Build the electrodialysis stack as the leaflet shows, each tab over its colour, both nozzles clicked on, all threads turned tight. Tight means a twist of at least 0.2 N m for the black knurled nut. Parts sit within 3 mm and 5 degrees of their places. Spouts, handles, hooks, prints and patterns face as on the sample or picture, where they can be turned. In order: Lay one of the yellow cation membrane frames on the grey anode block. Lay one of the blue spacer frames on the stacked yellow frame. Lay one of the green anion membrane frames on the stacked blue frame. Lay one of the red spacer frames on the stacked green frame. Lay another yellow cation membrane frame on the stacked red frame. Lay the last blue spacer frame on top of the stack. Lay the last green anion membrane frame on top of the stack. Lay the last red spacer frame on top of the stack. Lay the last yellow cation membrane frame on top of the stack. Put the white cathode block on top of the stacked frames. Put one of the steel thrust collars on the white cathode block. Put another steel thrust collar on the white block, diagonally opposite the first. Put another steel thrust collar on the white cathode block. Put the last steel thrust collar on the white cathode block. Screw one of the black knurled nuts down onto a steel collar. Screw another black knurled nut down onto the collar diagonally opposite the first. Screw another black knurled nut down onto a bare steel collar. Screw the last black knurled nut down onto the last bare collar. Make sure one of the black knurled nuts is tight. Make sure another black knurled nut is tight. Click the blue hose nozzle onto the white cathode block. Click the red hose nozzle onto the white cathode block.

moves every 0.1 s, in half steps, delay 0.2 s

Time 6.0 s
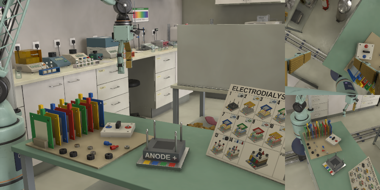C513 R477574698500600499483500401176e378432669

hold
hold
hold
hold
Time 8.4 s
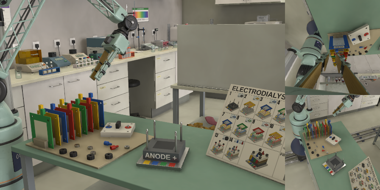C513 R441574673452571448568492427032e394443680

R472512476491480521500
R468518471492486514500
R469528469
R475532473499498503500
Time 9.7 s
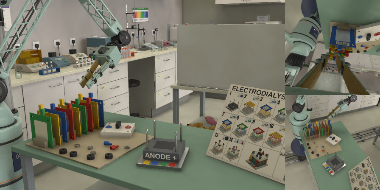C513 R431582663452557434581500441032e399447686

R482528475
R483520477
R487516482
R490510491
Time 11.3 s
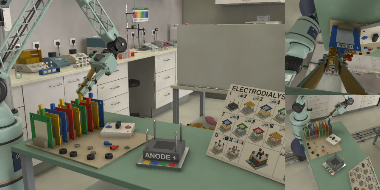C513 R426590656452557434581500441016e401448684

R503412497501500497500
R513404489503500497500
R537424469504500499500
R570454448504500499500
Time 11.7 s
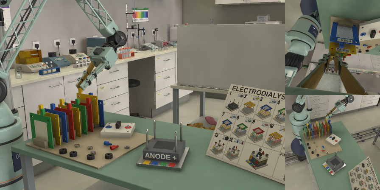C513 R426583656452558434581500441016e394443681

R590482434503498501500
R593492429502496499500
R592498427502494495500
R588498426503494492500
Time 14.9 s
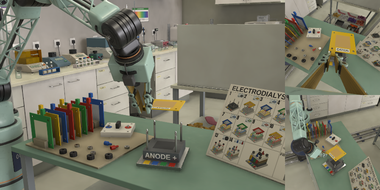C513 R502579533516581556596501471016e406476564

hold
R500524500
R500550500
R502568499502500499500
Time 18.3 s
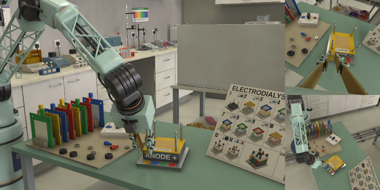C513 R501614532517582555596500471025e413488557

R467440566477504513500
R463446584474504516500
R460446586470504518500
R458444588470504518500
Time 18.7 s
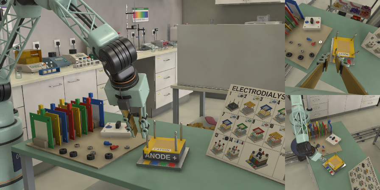C513 R496600538514587547595501468025e406472569

R459442590470504518500
R461446589470504518500
R461450594471502519500
R460458598471504519500
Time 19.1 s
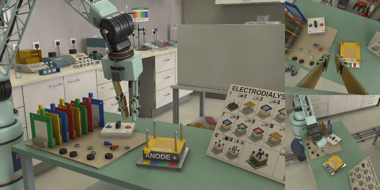C513 R488590554508595530593503464025e396452593

R463470600471504519507
R464480603472504517500
R465488605473504519500
R464492608473504519500
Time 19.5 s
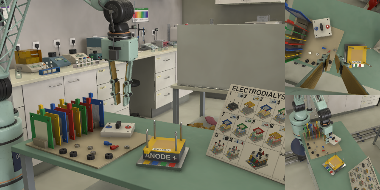C513 R479580575497600506591505459025e388440615

R466494607473506519500
R466494607475506518500
R466496607475506518500
R466498607475506518500
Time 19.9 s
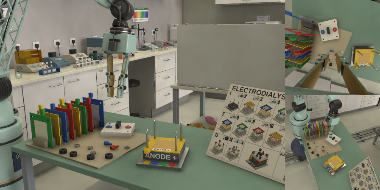C513 R471578597486598485589505455032e384435633

R466496607475506518500
R466496607475506518500
R464496608475506518500
R464498610473506519500
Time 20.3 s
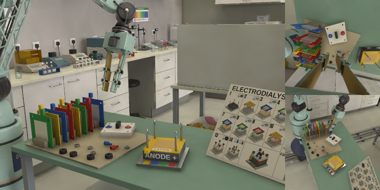C513 R464577618476591467587504451032e385435648

R466496607473506519500
R466498609475508518500
R466496607475508518500
R466498598474508521500
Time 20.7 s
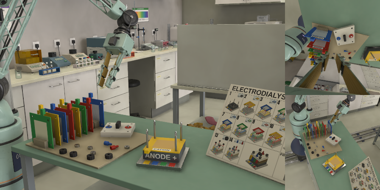C513 R456576640467580450585502447032e391438664

R470500590474510521500
R473508570478508517500
R475518552485506512500
R474532527
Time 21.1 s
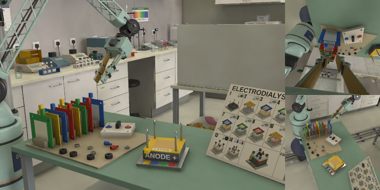C513 R450575658458567438583500444032e400446681

R479544508500504504500
R486536497
R495520498
R497504499
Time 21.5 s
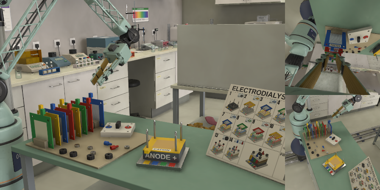C513 R444580667453557433582499442032e405451688

hold
hold
R500500500500500500500
R500502500500500500495
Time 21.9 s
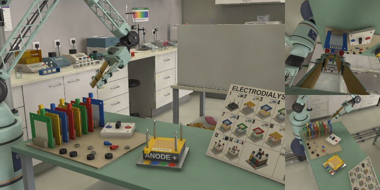C513 R443583666452558434581500441032e406452688

R495510493
R487520483
R483526477
R481524477
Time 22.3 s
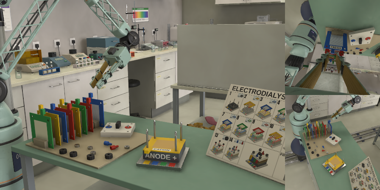C513 R443584666452558434581500441026e406452688

R483520478
R484516480500500500500
R491510486
hold
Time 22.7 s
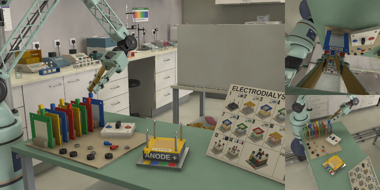C513 R439589661452557434581500441026e407452687

hold
R500500500500500500486
hold
hold
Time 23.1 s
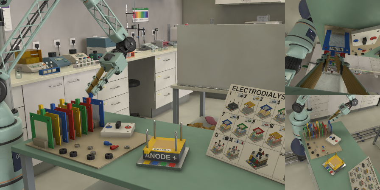C513 R438590660452557434581500441027e407452686

hold
hold
hold
R500500500500500500494
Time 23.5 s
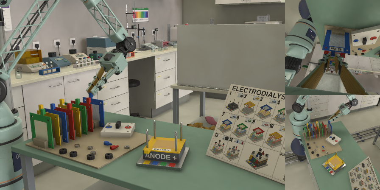C513 R438590660452557434581500441017e407452686

hold
hold
R500472500
R500442500502500499500
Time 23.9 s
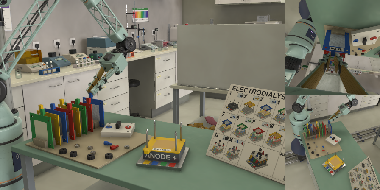C513 R438590660452557434581500441016e407452686

R504412499511498494500
R514406491517496489500
R540424470525496486500
R570456448527496486500
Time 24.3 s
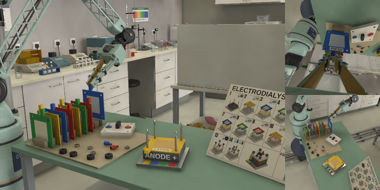C513 R439577659454561436582501442016e400447683

R590482434525496488500
R594492431525494486500
R590496428523490483500
R587498424523490483500
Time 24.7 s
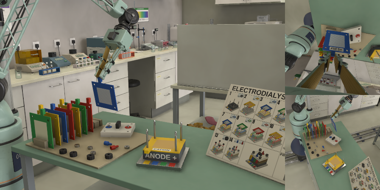C513 R453569649460577450583506444016e390439669

R575498416525492482500
R564500408525492482500
R549500398526492479500
R543502394526492479500
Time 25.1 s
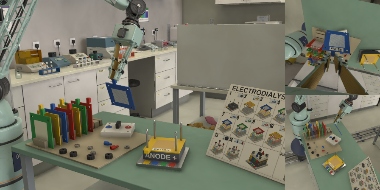C513 R470568633470588464586509449016e391438657

R539504389525494482500
R540504391523494483500
R540504391523494483500
R538504392523494483500
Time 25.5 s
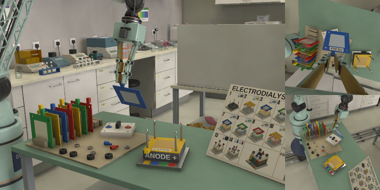C513 R479568612482597483589509454016e389437642

R539504389525494482500
R540504391526494484500
R540504391526494484500
R540508391526496484500
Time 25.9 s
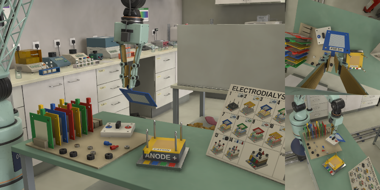C513 R488568589492600501591508460016e390439626

R538506392526496484500
R540504391525496482500
R540504391525496482500
R540504391526496484500
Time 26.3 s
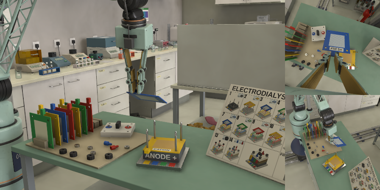C513 R496568567501598521593506465016e396447607

R540506391526496484500
R540508395526496484500
R534510408526496484500
R528518427523498487500
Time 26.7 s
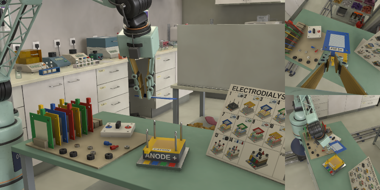C513 R504569545509592539595503469016e404461585

R517534455514500491500
R509546479505500496500
R505536496
R503520501
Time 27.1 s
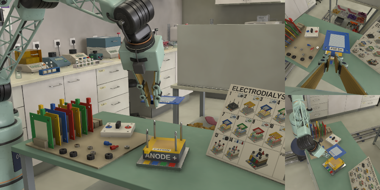C513 R509573531515585551596500472016e410478567

hold
hold
hold
hold
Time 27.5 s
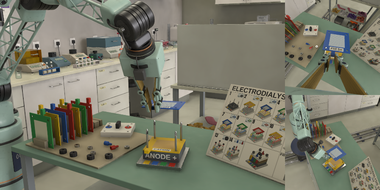C513 R510577531515585550596500471016e411479566

R500526500502500499500
R499552498
R501568497504502499500
R500562500
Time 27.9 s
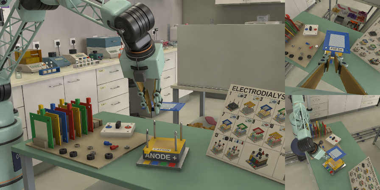C513 R510580531515585550596500472016e411479566

R500554500
R500544500
R497534499
R498532501
